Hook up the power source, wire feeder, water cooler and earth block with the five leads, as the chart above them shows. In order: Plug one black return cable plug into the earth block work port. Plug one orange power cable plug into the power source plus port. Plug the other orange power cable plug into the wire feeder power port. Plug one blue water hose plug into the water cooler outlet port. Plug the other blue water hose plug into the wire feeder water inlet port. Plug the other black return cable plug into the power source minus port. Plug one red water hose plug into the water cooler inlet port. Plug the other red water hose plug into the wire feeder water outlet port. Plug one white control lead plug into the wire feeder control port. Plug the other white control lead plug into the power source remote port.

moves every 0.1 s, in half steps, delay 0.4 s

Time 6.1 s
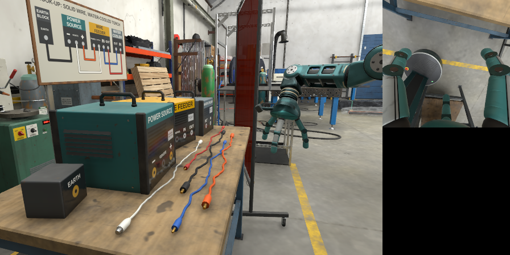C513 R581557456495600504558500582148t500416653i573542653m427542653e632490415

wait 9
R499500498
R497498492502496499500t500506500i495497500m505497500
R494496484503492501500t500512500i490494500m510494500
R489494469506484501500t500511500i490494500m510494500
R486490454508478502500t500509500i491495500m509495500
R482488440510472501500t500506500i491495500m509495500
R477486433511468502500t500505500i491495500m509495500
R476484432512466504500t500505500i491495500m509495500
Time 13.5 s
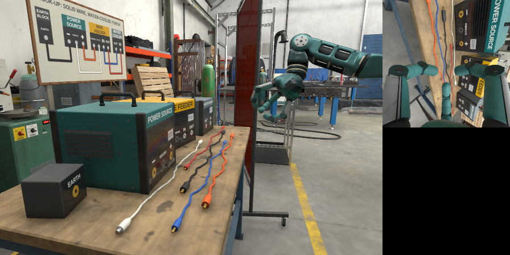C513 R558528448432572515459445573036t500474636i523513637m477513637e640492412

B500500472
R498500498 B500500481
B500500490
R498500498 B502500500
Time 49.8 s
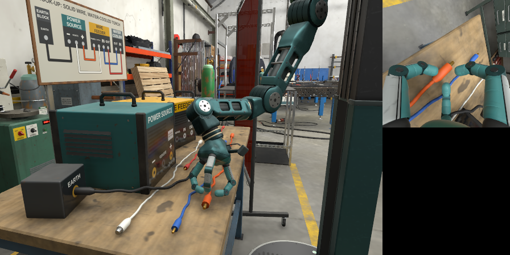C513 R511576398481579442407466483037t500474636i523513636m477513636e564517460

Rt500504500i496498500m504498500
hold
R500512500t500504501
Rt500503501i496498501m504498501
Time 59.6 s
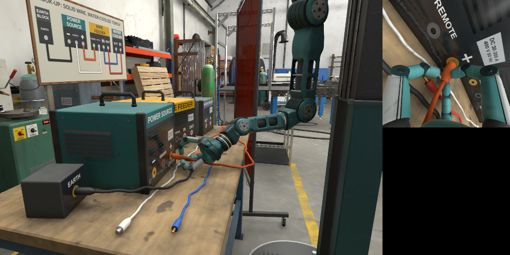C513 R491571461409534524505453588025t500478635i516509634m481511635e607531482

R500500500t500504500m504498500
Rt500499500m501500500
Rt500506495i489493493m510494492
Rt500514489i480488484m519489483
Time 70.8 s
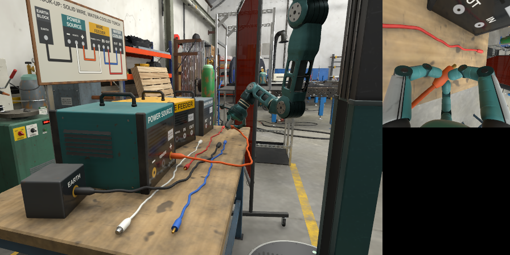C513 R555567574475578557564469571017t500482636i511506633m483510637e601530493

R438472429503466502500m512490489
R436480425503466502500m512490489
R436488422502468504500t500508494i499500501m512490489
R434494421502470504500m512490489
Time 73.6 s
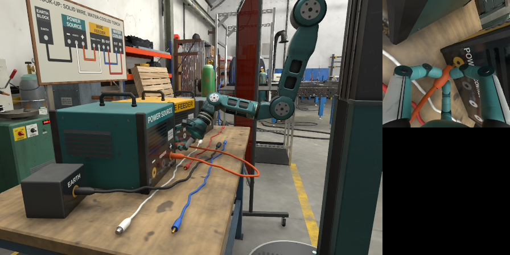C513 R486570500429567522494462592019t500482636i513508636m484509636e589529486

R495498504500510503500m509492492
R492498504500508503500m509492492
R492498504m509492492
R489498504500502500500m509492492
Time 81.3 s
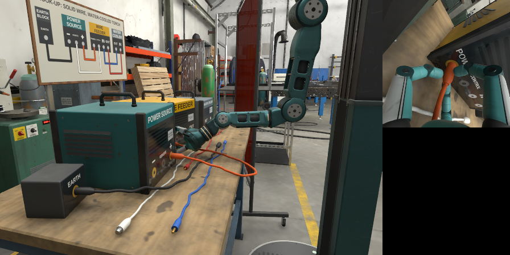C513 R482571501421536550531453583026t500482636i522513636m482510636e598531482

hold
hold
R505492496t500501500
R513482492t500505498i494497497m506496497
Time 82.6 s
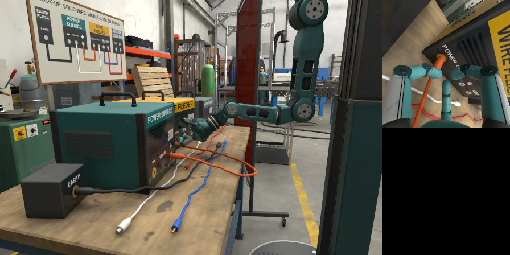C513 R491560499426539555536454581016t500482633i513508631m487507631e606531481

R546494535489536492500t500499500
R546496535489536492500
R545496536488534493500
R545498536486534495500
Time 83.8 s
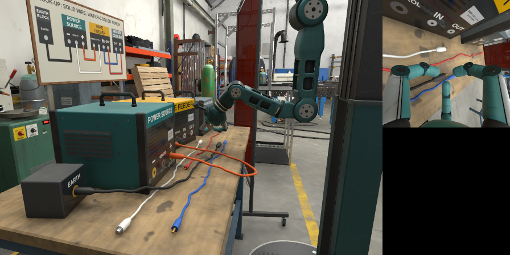C513 R524557522489567573581463546030t500477636i520512636m480511636e608531481

R534532528492526501500
R523522520494518501500
R514514511496510502500
R506506505499504502500
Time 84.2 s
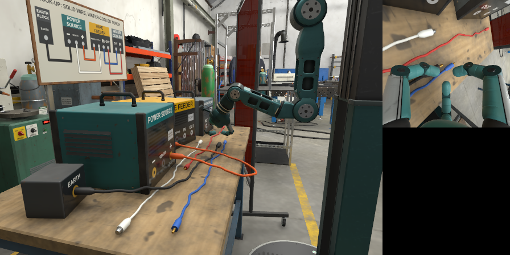C513 R535564530507575566590467527030t500477636i520512636m480511636e609531480

R504502501500502500500
hold
R500500500
hold
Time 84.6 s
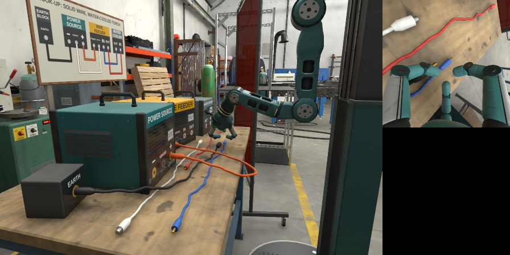C513 R541570534516579560594469516030t500477636i520512636m480511636e609531480

hold
R503506512
R506514522
R507526530
R508534533500498500500
R507538528
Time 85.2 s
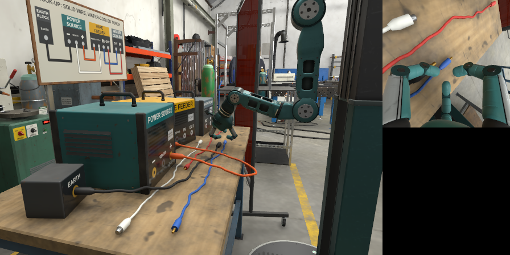C513 R541570534516579560594469515030t500477636i520512636m480511636e610531480

R505534516
R502524507
R500516500
R501512498
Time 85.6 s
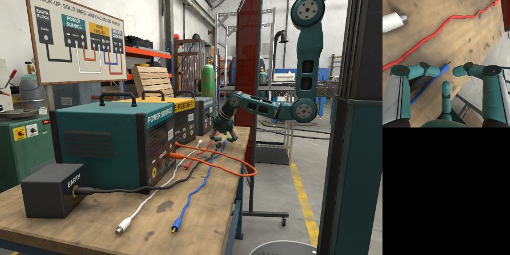C513 R543575540516579560594469515030t500477636i520512636m480511636e609531479

Rt500505501i496498501m503498501
hold
Rt500505500i496498500m503498501
Rt500504500i495497500m503498501
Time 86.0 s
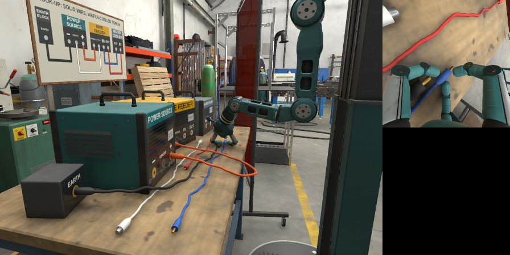C513 R543580543516578560594469515029t500477636i520512636m481511636e609531479

Rt500504500i495497500m503498501
Rm503498501
Rt500498500i495497500m499501501
Rt500501498i497498497m502499498
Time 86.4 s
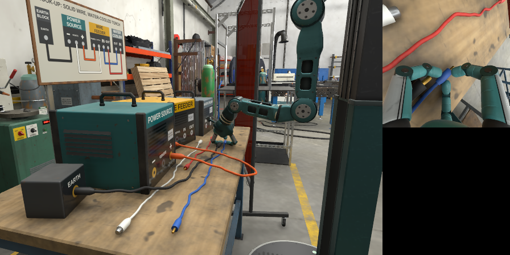C513 R543580542516579560594469516021t500482637i517510637m483510636e609531479

Rt500504497i494497496m505497497
Rt500504498i495497496m504497497
R500506500i496498498
R500500500t500504498m505497498
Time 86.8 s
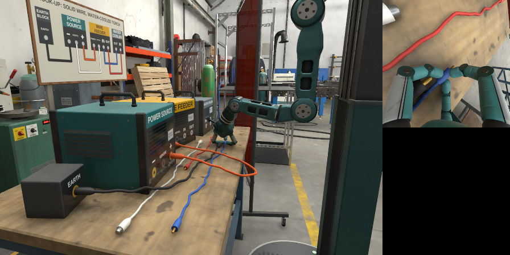C513 R544580542516579560594469516016t500484637i513508637m485509637e609531479

R500488500t500504497m506497497
R500470500t500505497m507496496
R500458500t500506496i497498499m508495494
R500456500t500507496m509495494
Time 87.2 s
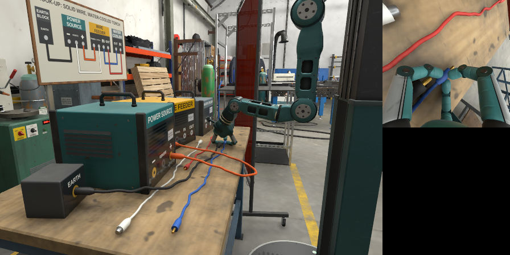C513 R544580542516579560594469516014t500484636i511506634m485508636e609531479

R500464500
R499476502i498499500
R499486502
Rt500507495i499500501m509494493
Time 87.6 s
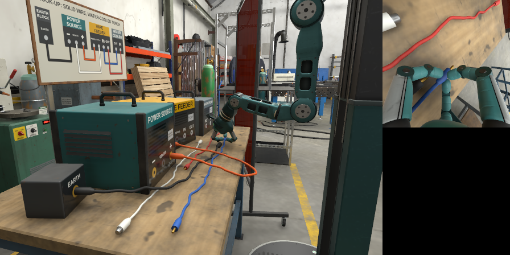C513 R544575542516579560594469516013t500484636i509505634m485508636e609531479

hold
Rm509493493
Rm509493493
Ri500500501m509493492
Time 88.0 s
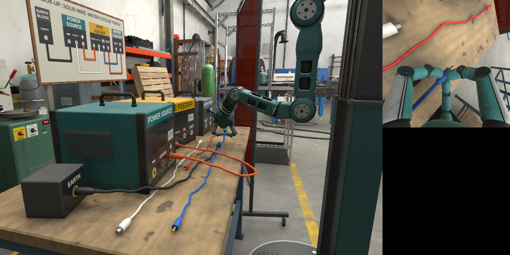C513 R543569542516579560594469516012t500484637i508505634m485509637e608531480

Rm509493492
R499498502500498500500m509493492
R499494504500492500500t500507494m509492492
R499488512501484498500m509492492
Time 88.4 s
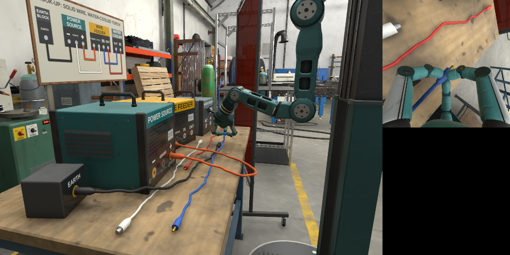C513 R544569542516579560594469515012t500484637i509505634m485509637e608531480

R500484517502476497500i500500502m509492492
R499480522502470497500m509492492
R499476524502464497500m509492492
R498474529504462498500m509492491
R497474528505462496500m509492491
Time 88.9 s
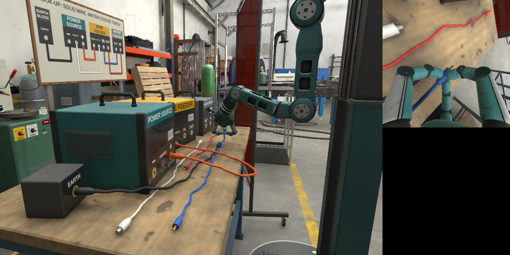C513 R543568544513578561592469521012t500484637i509505634m485508636e608531480

R497474528505462496500m509492491
R498476529504462498500m509492491
R499480532506462499500m509492492
R496486535507462498500m509492492
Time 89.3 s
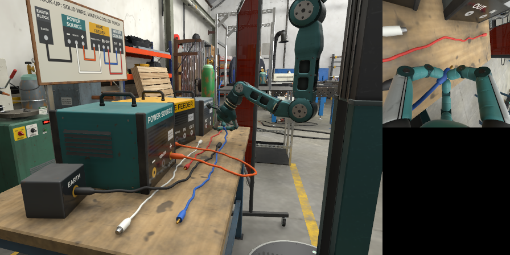C513 R542563549498577564583466543012t500484636i509505635m485508636e607531479

R495492536507462498500m509492492
R496496539507462498500m509492492
R496500542507462498500m509492492
R494500541507462500500m509492492
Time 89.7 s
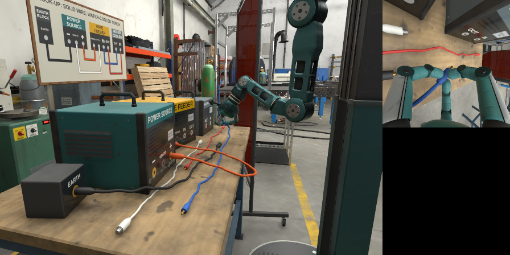C513 R541557555480574564567463564012t500485636i510506636m485508636e605531482

R494500541507462500500m509491492
R495500544507462500500m509492492
R496502549509462502500i499500500m509492492
R494504555510464503500m509491492
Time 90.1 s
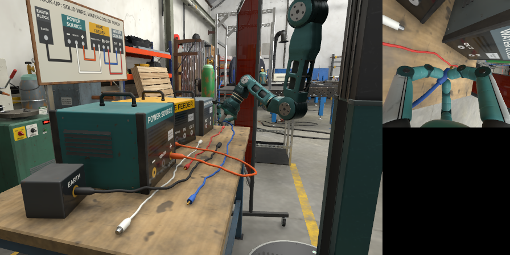C513 R540556564463571560545458578012t500485636i510506636m486508636e600530489

R491510558510466503500m509491492
R488516559510468503500t500508494i498500500m510491491
R487526550508476503500t500509494i497499499m511490490
R486536539506484502500t500510493i496498498m512490489
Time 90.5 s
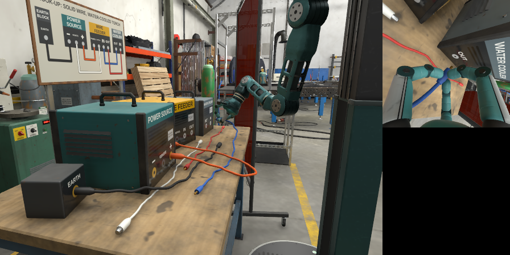C513 R538556573445567550522453586012t500485636i510506636m486508636e597528501

R485542524504490501500m512489489
R486544512t500509493i496498498m511490489
R489534504i496498498m511490489
R492522501i496498498m511490489
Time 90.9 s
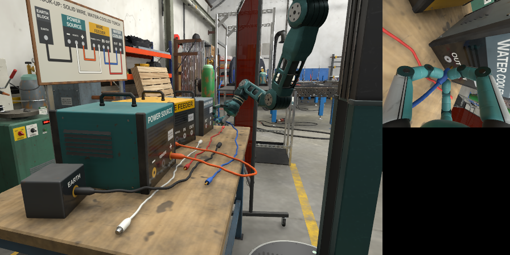C513 R536560585433562541504448585012t500485636i510506636m486508636e595524514

R494512501i497499499m510490490
Rt500507495i499500500m508492493
R500500500m508492493
Rm509491492
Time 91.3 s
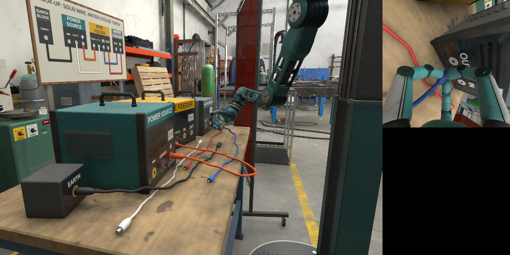C513 R533569589431561539500446584012t500485636i510506636m486508636e593521519

Rm509491492
Rm509491492
Ri499500500m509491492
R497500500500498500500i499500500m509491492
R493496502500496500500i499500500m509491492
R490494503500494500500i499500500m509491492
R490494503498494499500i499500500m509491492
R490496503498496499500i499500500m509491492
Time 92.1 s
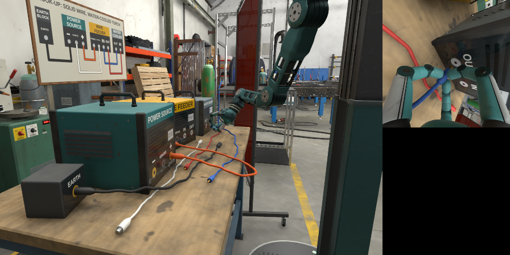C513 R532571589431561539500446584012t500485636i510506636m486508636e593521519

R493500502500498500500i499500500m509491492
R492500504i499500500m509491492
R489498504i499500500m509491492
R492498501502498504500i499500500m509491492
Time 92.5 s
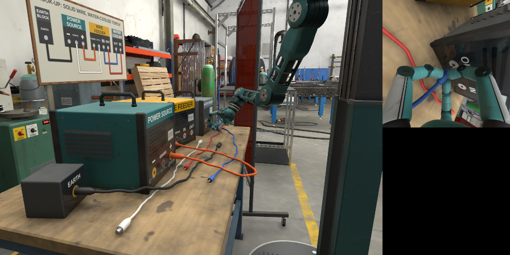C513 R530570590430561536497446584012t500485636i510506636m486508636e591520521

R494498501504498511500t500508494i498500500m510491491
R496500502507496520500i497499499m511490490
R496498502510494530500t500509493i496498498m511490489
R494496501510494527500t500509494m511490490
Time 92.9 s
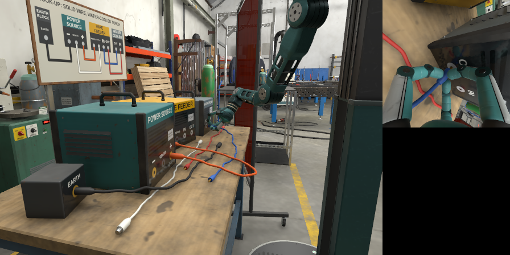C513 R528570590429561536496446584013t500485636i510506636m485508636e590519523

R495496504507496520500i496499498m511490490
R493496502505498514500i496499498m511490490
R490496503i497499499m510490491
R490498503i497499499m510490491
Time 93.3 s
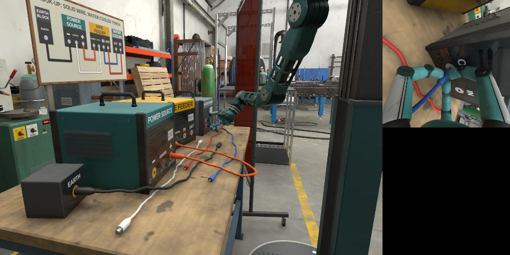C513 R528569590421549536502442582012t500485635i510505636m486508635e593520522

R489498504i497500499m510490491
Ri497500498m510490491
R493500502i497500498m510490491
Ri497500498m510490491
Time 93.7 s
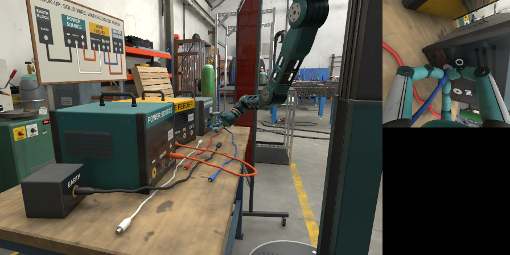C513 R527569590416540536506440580011t500485635i509505636m486508635e594520522

Ri497500499m510490491
Rt500508495i498500499m510491492
R496498502t500503498i499500500m505495497
R498500499t500499500i501500500m501500500
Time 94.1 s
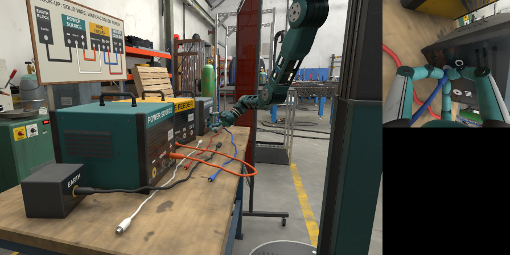C513 R527569591416540536506440580011t500485635i509505636m486508635e594520522

R500502500502500501500m499500500
R500504500500502503500t500498500i502501500m498501500
R503506500502502504500t500498500i503502500m498501500
R504506501502502504500t500497500i503502500m497502500
R504508501502504504500
R506508499502504504500i505503500m499501500
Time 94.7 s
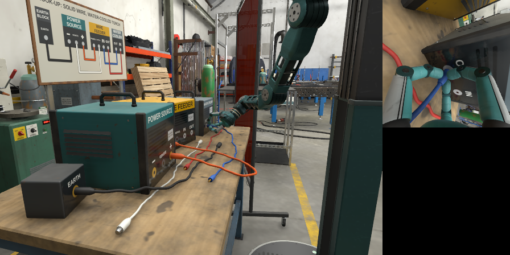C513 R527569590415539536506440579013t500484636i509505636m485509635e594520522

R504508498500502503500m501499500
R503506500500502503500i504502500
R502504501500502503500
Rm500500501
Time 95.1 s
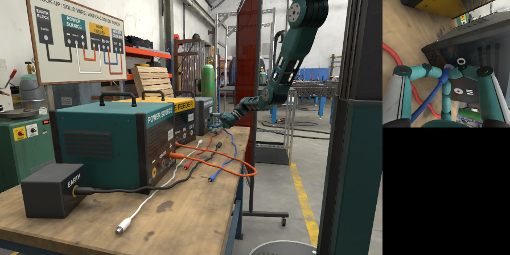C513 R527570591415536539510439578019t500481636i512507636m482510635e595520521

Rm500500501
Rt500501501
Rt500504501i496498500m504498500
Rt500504501
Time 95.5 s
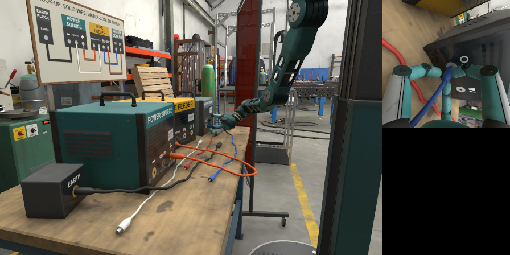C513 R528572591415534540513439578023t500480635i517510636m483510635e595521520

Rt500504500i500500501m504498500
Rt500504500i501501500m504498500
Rt500504500m504498501
Rt500504500m504498500
Rt500499500m504498500
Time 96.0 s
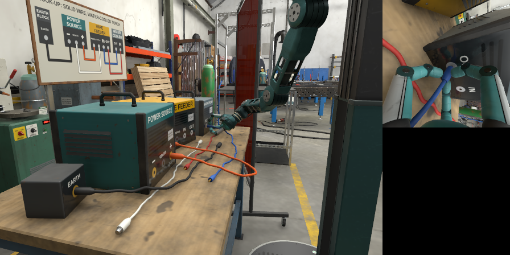C513 R528571591415534540513439578018t500484637i516509637m486508636e595521520

R500498500t500505496i492495495m507496494
Rt500512491i482490487m516491486
Rt500513490m515491485
Rt500513490i480488485m517490485
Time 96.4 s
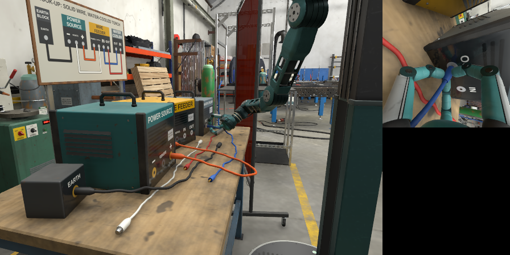C513 R528572591415534540513439578014t500487637i518510637m489506637e595521520

Rt500515488i478487481m519489482
Rt500516487i475486478m521488479
Rt500518485i473484475m523487476
Ri473484474m523487475
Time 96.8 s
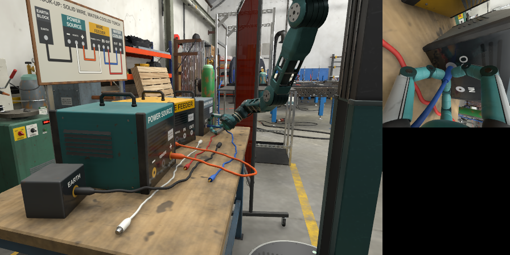C513 R528571591415533541513439578011t500488635i517510636m491505635e595521520

R499504502502496501500
R494504505502490504500
R490504507501490506500
R482502507
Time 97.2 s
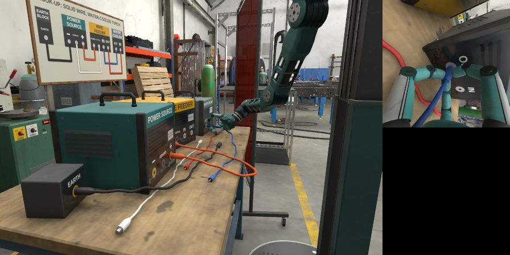C513 R528571591415533541513439578011t500489635i517510636m491505635e595521520

R477500508
R474500508
R473500510
R470500510
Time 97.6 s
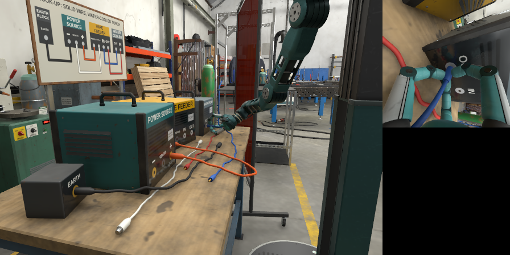C513 R528571591412529536511438578011t500489635i517510636m491505635e595519524

R474500508
Ri473485476
R484500505
R493502502
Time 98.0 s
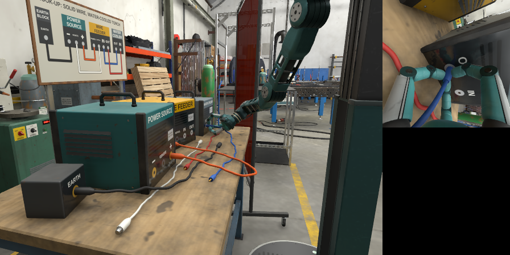C513 R526571592412530536511438578011t500489634i517510635m491505634e594518526

R496502502500500497500
hold
R494502501
hold
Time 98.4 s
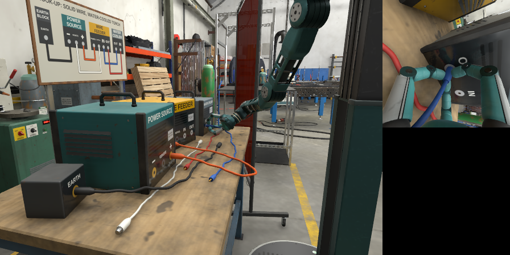C513 R526571592412529536511438578011t500489635i517510635m491505634e594517526

hold
R497502500
R501500498
hold
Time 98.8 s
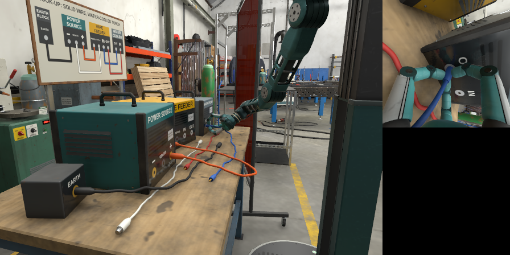C513 R526571592412530536511438578011t500489635i517510636m491505635e594518525

R496500499t500517486i475486478m522487478
R494500501t500508494i487493491m511494491
Rt500499500i499500500m501500500
Ri501500500m499500500
Rt500498500i502501500m498501500
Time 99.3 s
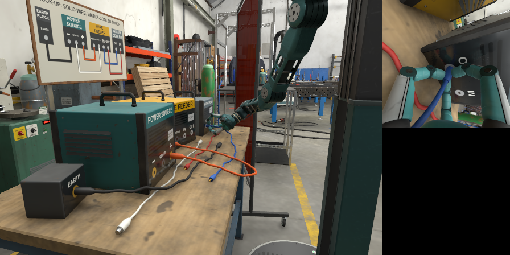C513 R527571592412530536511438578011t500489635i517510636m491505635e594518525

Rt500498500i502501500m498501500
Rt500496500i504502500m497502500
Rt500490500i506503500m490506500
Rt500491501i504502500m491505501
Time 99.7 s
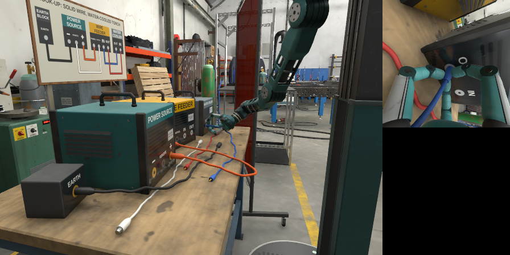C513 R527571592412530536511438578013t500487635i517510636m490506635e594518525

Rt500494501i501501500
Ri498499500
hold
hold
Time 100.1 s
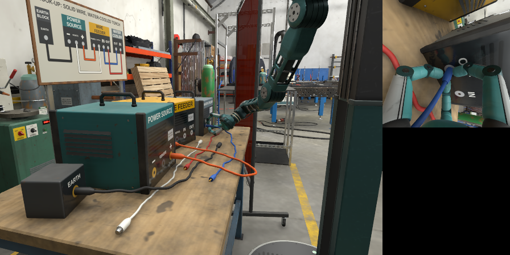C513 R526571592412531536511438578022t500482635i521512636m486508635e594518525

R509490494
R517478490
R528464483
R533456480
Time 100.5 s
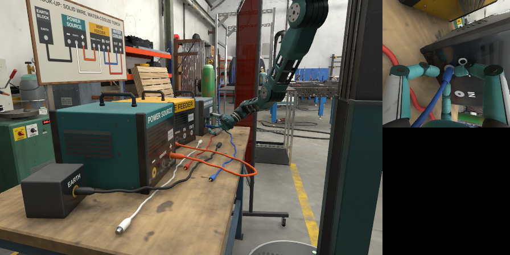C513 R526571592412531536511438578031t500476636i521512636m480512636e594518525

R529462482
R518472489
R509486494
hold
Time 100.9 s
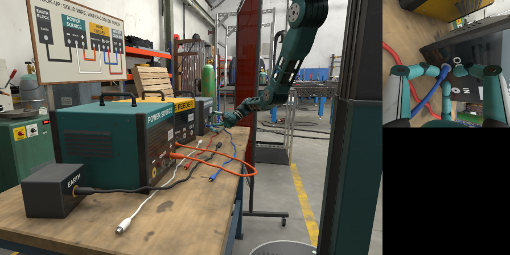C513 R529567590412531536510438578031t500476636i521512636m480512636e596521520

hold
hold
R500490500e500490500
R500472500e500474500
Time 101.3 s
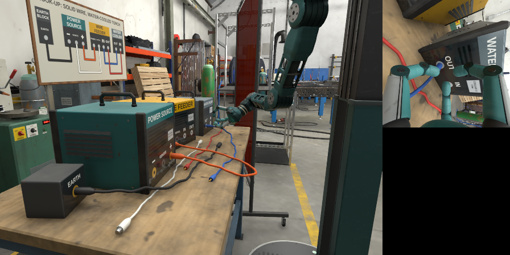C513 R534560587412531536510438578031t500476636i521512636m480512636e599524515

R500458500e500462500
R498454499e501460498
R498458499e501460498
R500466500e500460500
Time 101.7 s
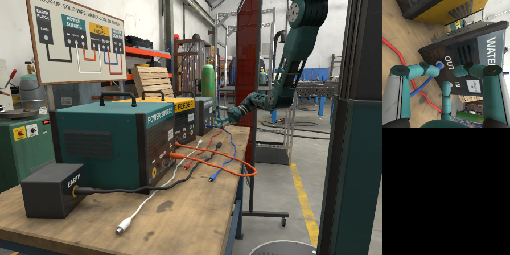C513 R534560587412531536511438578031t500476636i521512636m480512636e599523515

R500482500e500472500
hold
hold
hold
